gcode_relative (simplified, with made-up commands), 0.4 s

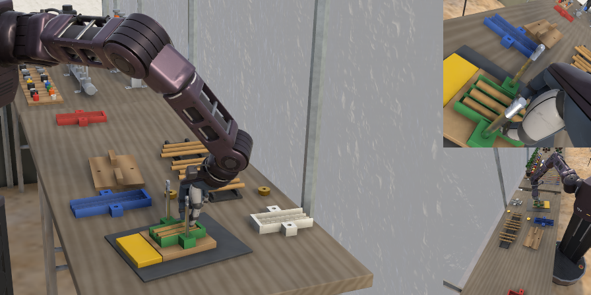R 37 -482 66, -14 13 -98, 71 70 0, 11, tips 13 23 104, 13 56 106, 6 36 62, -8 34 56, -18 33 49. Base. Camera -1125 -852 676, 91 24 -35, 26 -97 2

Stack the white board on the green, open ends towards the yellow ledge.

G91 G1 X3.7 Y-3.2 Z79.3 A-0.2 B-0.5 C-5.2 S15.9
M100 (thumb) 0.0 -6.1 0.0
M100 (index) 0.0 5.2 0.0
